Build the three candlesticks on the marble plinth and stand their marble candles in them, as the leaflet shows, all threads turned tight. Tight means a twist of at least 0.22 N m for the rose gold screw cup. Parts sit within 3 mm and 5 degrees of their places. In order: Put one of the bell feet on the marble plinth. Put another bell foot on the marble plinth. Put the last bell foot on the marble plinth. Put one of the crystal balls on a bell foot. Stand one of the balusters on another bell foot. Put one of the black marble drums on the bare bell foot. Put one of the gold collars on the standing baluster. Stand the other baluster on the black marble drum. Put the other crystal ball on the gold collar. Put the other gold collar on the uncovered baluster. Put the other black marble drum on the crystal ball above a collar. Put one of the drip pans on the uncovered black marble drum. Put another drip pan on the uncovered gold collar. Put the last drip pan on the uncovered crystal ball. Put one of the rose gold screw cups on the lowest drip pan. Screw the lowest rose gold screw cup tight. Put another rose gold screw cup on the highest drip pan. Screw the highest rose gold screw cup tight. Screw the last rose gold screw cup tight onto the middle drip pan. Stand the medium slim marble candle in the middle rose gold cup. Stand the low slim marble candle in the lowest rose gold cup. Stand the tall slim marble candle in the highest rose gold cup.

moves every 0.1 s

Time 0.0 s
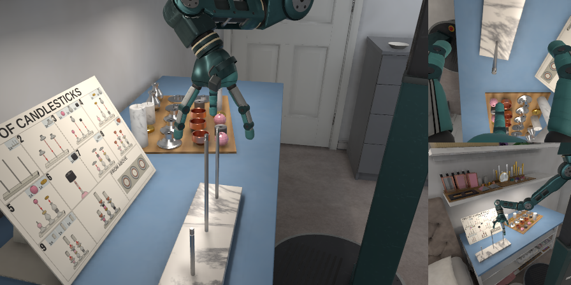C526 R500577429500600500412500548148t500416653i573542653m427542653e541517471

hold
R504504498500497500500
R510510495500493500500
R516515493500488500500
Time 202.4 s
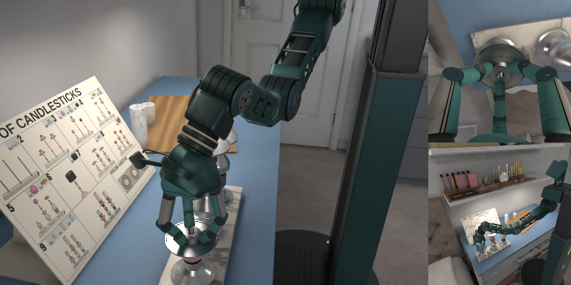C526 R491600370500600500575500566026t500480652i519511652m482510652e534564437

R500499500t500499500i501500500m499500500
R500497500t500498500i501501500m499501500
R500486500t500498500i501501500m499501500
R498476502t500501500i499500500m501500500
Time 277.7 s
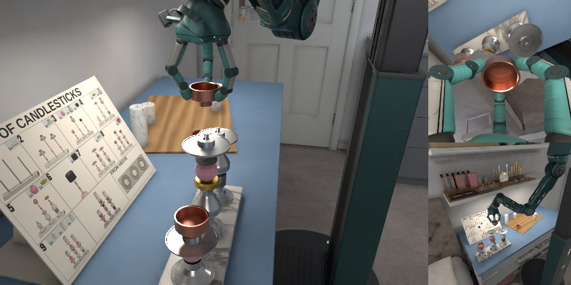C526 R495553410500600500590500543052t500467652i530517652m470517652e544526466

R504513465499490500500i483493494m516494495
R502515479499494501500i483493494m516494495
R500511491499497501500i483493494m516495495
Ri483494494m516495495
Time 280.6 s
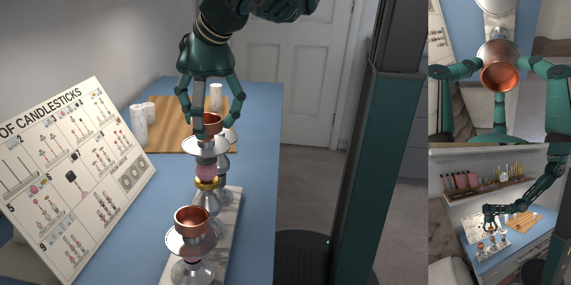C526 R496563399500600500573500431060t500463652i534520652m467519652e540511446

R500499500500472500500i500500499
R500500501500449500500t500499500i499500500
R500499501500443500500t500499501
R500500501500443500500i500500501
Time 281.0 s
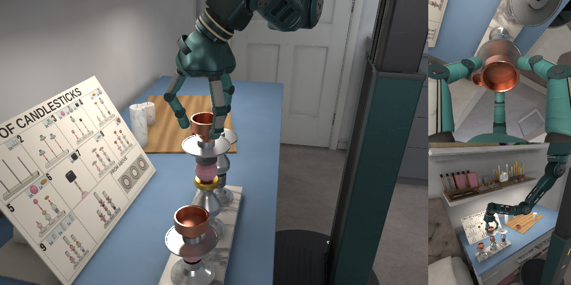C526 R496563400501600500600499495061t500461652i534519652m466519652e544519454

R500500500500444500500t500501501i499499501m502499501
R499500500499445500500t500501500i499499500m501499500
R499500501499453501500t500505499i494496499m506496499
R499500501499489501500t500501500i499499500m501500500
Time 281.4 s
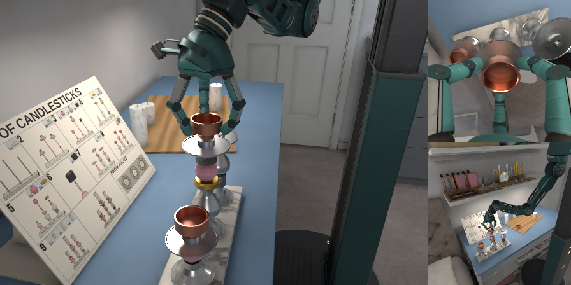C526 R496563400500600500580500560056t500464652i532518652m469518652e545525463

R500500501500528500500t500504499i495497499m505497499
R500500500500551500500t500506498i491495497m509495497
R500500499500557500500t500509498i488493496m513492496
R500500499501557500500
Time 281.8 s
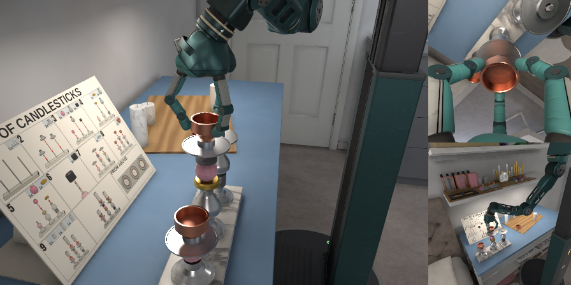C526 R497563400501600499600499494052t500465652i530517652m470517652e545521457

R499499499501557500500t500506499i492495498m508495498
R499499499500556500500t500502499i497498499m502499499
R499499499500547501500t500499500i501500500m499500500
R499499499501511500500t500498500i501501500m498501500
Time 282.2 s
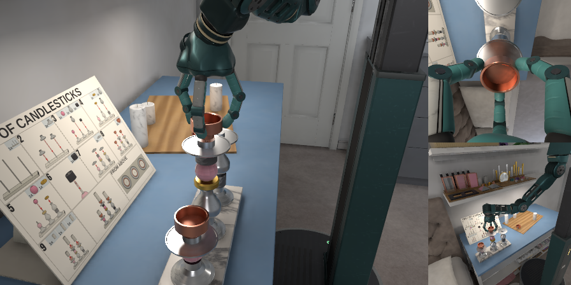C526 R496563400499600500573500431055t500464652i531518652m469518652e541511447

R499500499501472499500t500497500i501501500m498501500
R500500500500450499500
R501500501500444500500t500499500
R500500502499443501500
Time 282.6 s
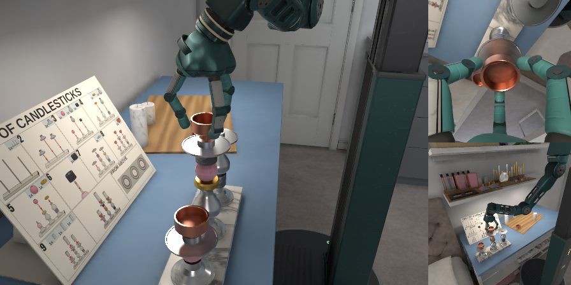C526 R497563399500600500600500495059t500462652i533519652m467519652e544519454

R500500501499443500500t500502500i498499500m502499500
R499500501500444500500t500501500
R499500500500453500500t500504500i493496499m507496499
R499500500500490500500t500508498i489494497m510494497
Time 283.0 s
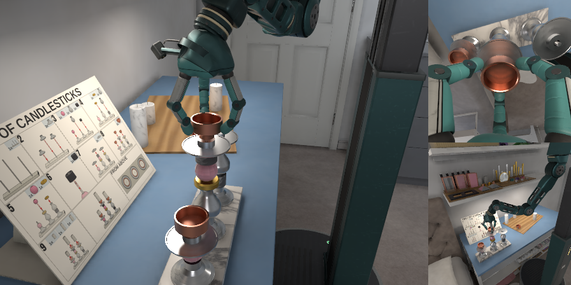C526 R496563399501600500580500560054t500465652i531518652m469518652e545525463

R500500500500529500500t500509498i488493496m512493497
R500500500500550500500m512493496
R500500500500556500500
R500500499501558501500t500506498m511494496
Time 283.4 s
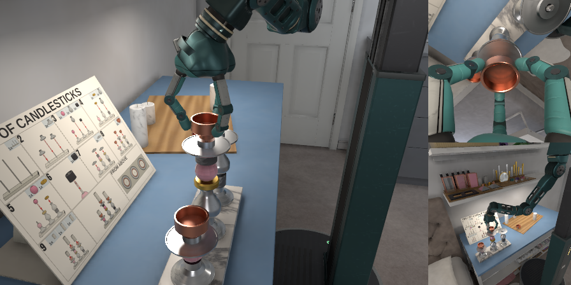C526 R496563400501600499600499494052t500466652i530517652m470517652e545521457

R500500499501557501500t500504499i492496498m508495498
R500500499500556500500t500501500i497498500m503498500
R500499499500547500500t500499500i501500500m499500500
R500499499501511500500t500499500m499501500
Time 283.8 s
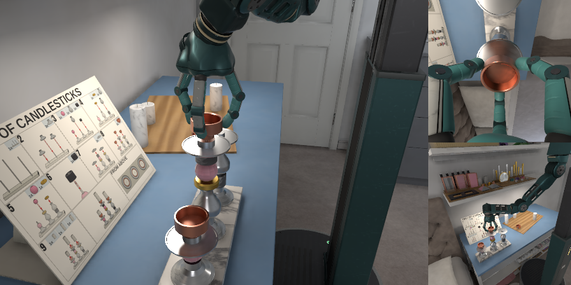C526 R496563400500600499573500432055t500464652i532518653m470518652e540511447

R500500499501472500500t500498500i501501500m498501500
R500501500500450500500m498501500
R500500502500445500500m498501500
R500499503500443500500i500500499
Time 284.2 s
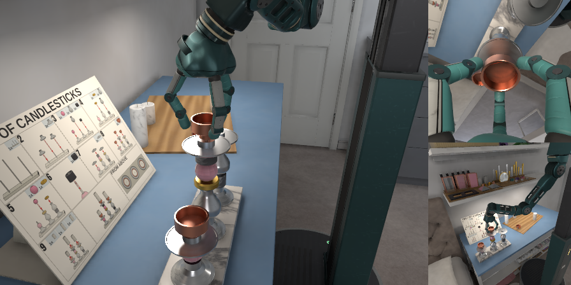C526 R496563399500600500600500495058t500463652i533519653m468519652e544519454

R500500502500443500500t500502501i497498500m502499501
R499501500500445500500t500502500i496498499m503498500
R499500500500454501500t500505499i492495498m508496498
R500500500500489501500t500501500i499499500m501499500
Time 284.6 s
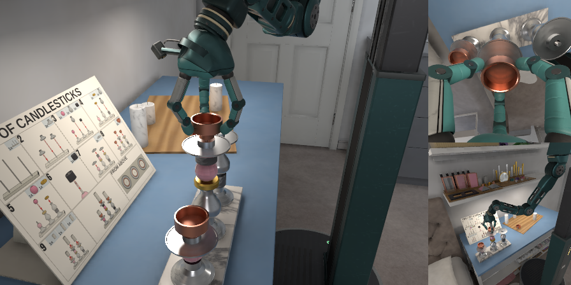C526 R496563400500600500580500560054t500465652i531518652m469518652e545525463

R500500500500528500500t500504499i494497499m506497499
R500500500500550499500t500508498i490494497m510494497
R500500500500557500500t500510497i488493496m513493496
R500500499500558501500t500508498i490494497m511494496
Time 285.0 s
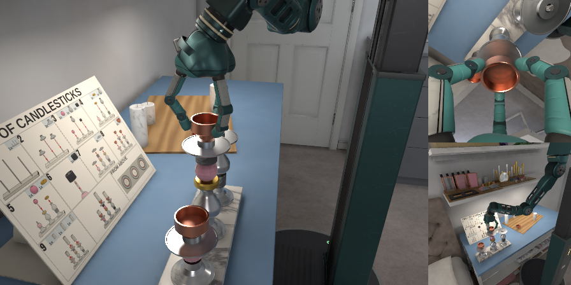C526 R496563400501600500600499494052t500466652i530517652m470517652e545521457

R500500499500557500500t500505499i493496498m507496498
R500499499500556500500t500501500i498499500m502499500
R500499499501547500500t500499500i501500500m499500500
R500500499501511500500t500499500i501501500m499501500
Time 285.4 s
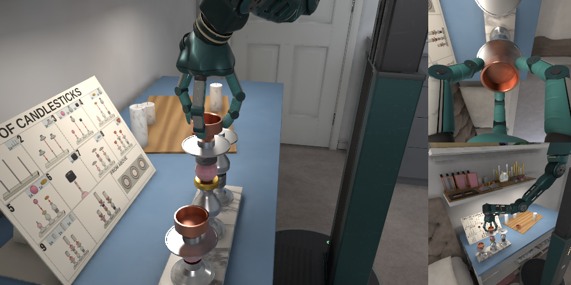C526 R496563400500600500573500431055t500465652i532518652m469518653e540511446

R500500499501472500500t500498500i501501500m498501500
R501500500500449500500t500498500i501501500m497502500
R501499502500443500500
R500500502500443500500
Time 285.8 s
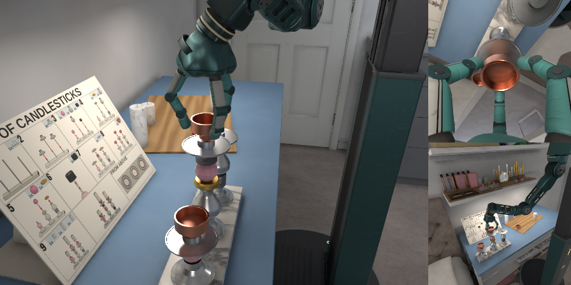C526 R497563399500600500600500496060t500462652i533519653m467519652e544519454

R499500501500444500500t500502500i498499500m503498500
R499501500500445500500i496498499m504498499
R499500500500450500500t500506499i492495498m508495498
R499500501500468500500t500501500i499499500m501500500
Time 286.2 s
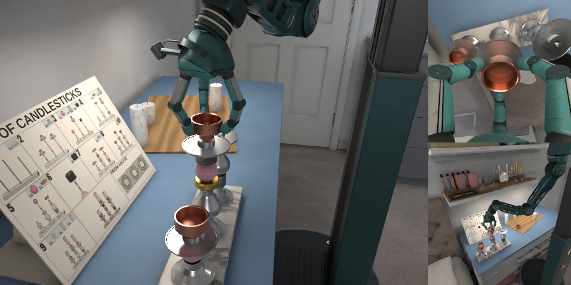C526 R496563399500600500577500564054t500465652i531518652m470518652e545525463

Rt500503499i495497499m505497499
Rt500506498i490494497m510494497
R500500500500500500500t500509498i487493496m513492496
R500500500500503500500t500508498i489494496
R500500501500521500500t500507498m511494496
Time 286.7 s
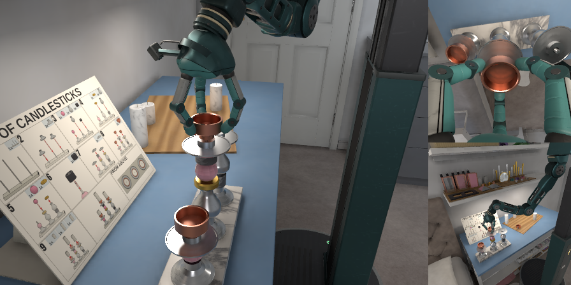C526 R496563399500600500575500566052t500467652i530518652m470517652e544525464

R500500501500541500500t500505498i491495497m509495497
R500500500500553500500t500504499i493496498m508496498
R501500500500556500500i493497498
R501500500500557500500t500505499i491496498m510494497
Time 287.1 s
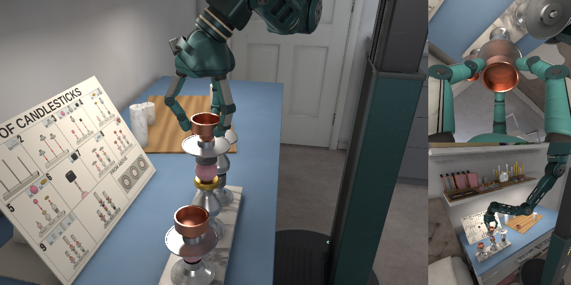C526 R496563400501600500600500504053t500466652i530518652m470517652e545521457

R500500499500557500500t500505499i493497498m508496498
R500500499501555500500t500502499i498499499m503499499
R500499499501547500500t500499500i501500500m499500500
R500499499500511500500t500498500m499501500
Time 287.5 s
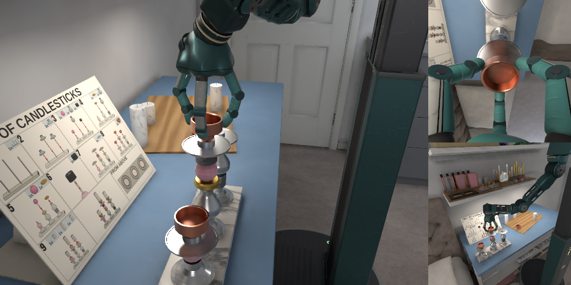C526 R496563400500600500575500434054t500465652i531518652m469518652e540511446

R500500499500472500500t500498500i501501500m498501500
R501500500500449500500t500498500i501501500m498501500
R501499501500443500500m498501500
R500500502499443500500
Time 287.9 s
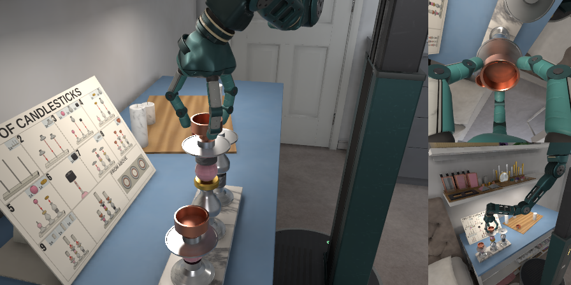C526 R497563399500600500599500485059t500463652i533519652m468519652e544519454

R499501501500443500500t500502500i498499500m502499500
R499500500500445500500t500501500
R499500500500453500500t500505499i493496498m507496498
R499500501499490500500t500499500i499500500m500500501
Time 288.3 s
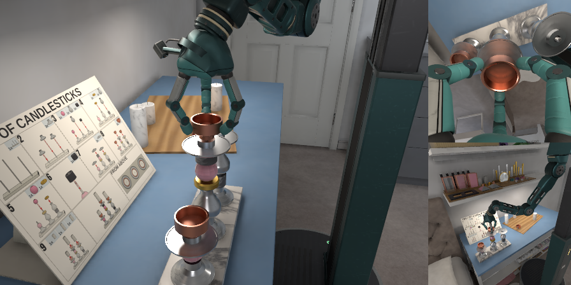C526 R496563399501600500582499558056t500464652i532518652m469518652e544525463

R500500501500529500500t500503500i495497499m504498499
R500500500500550500500t500506499i492495498m509495498
R500500499500556501500t500509498i488493497m513493496
R500500499500558501500
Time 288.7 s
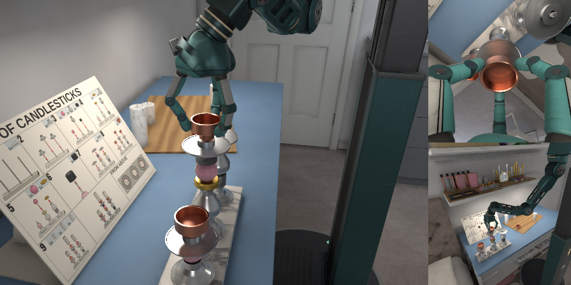C526 R497563400501600499600499505053t500466652i530517652m470517652e545521457

R499500499501558500500t500506498i492495497m508495497
R499499499501556500500t500502499i498499499m503499499
R499499499501547500500t500499500i501500500m499501500
R499499499500511500500t500498500i501501500m498501500
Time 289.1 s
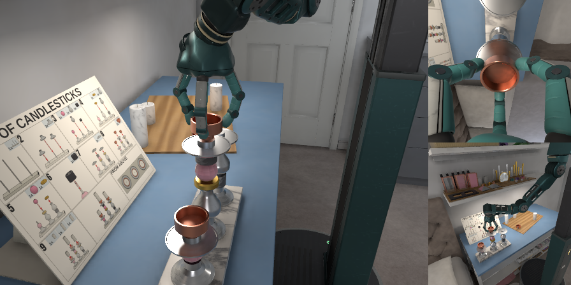C526 R496563400500600500575500434054t500465652i531518652m470517652e540511446

R499499500500472500500t500498500i502501500m498501500
R501500501500450500500t500498500m497502500
R501500502500444500500m498501500
R500500502500443500500
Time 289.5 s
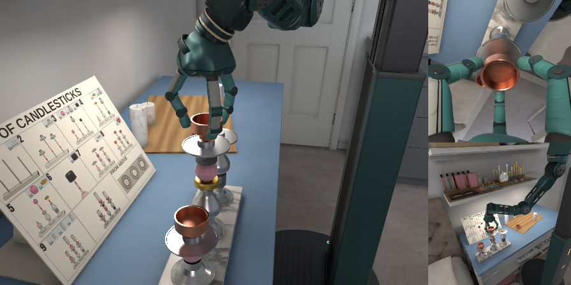C526 R497563399501600500599499485060t500462652i533519652m467519652e544519454

R499500501500443501500t500502501i499499501m502499501
R499501500500445501500t500501500i499499500m502499500
R499500501500454500500t500505499i494497499m506496498
R500500501500490500500t500502500i497498500m502499500
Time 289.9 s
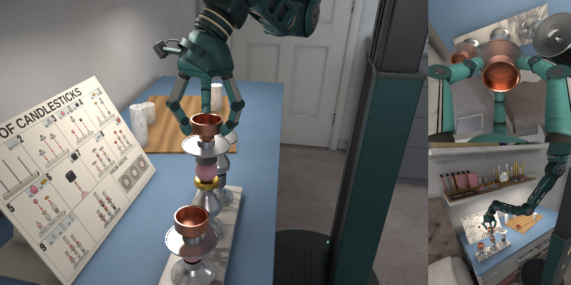C526 R496563399500600500582500558056t500464652i532519652m469518652e545525463

R500500501500528500500t500503499i496498499m505497499
R500500500500550500500t500506499i492496498m509495498
R500500499500556500500t500510497i489494496m513492495
R500500499500558500500m512493496
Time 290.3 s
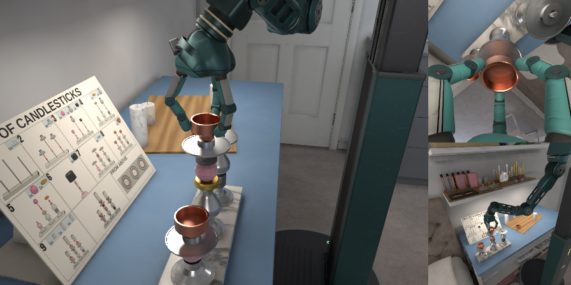C526 R496563400501600500600499505053t500466652i530517652m470517652e545521457

R500500499500558500500t500507498i492495498m509495497
R500499499501556500500t500502500i497499500m503499500
R500499499501547500500t500499500i501500500m499501500
R500499499501510500500t500498500i501501500m498501500
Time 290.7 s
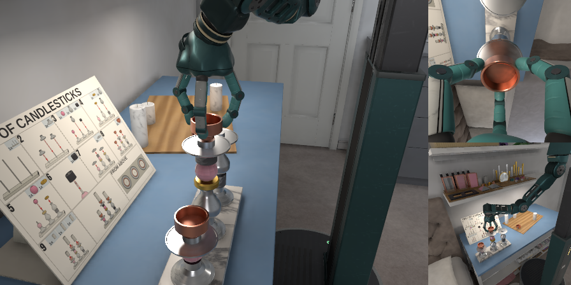C526 R496563400500600500575500434054t500465652i531518652m470518652e540511446

R500500499500471500500t500498500i502501500m498501500
R501500501500450500500t500498500m497501500
R501500502500444500500t500498500
R500500502500443500500
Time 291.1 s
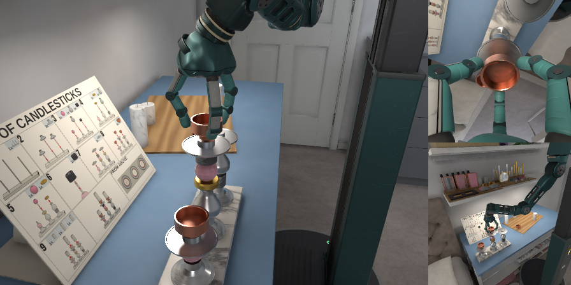C526 R497563399500600500599500485059t500462652i533519652m467519652e544519454

R499500501500443500500t500502500i498499500m502499500
R499500500500445500500t500502500
R499500500500454500500t500505499i493496498m507496498
R500500501499490500500t500499500i500500501m500500501
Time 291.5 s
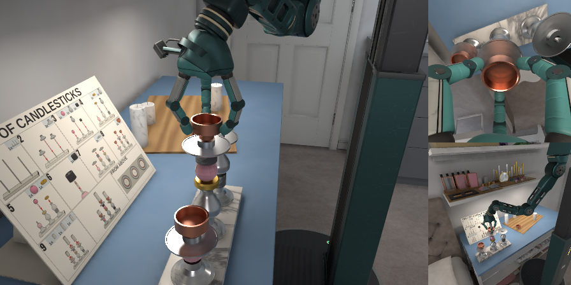C526 R496563399500600500582500558056t500464652i532518652m469518652e545525463

R500500501499528500500t500503499i496498499m504498499
R500500500500550500500t500506499i492495498m509495498
R500500499501556500500t500510498i488493496m513493496
R500500499501558500500
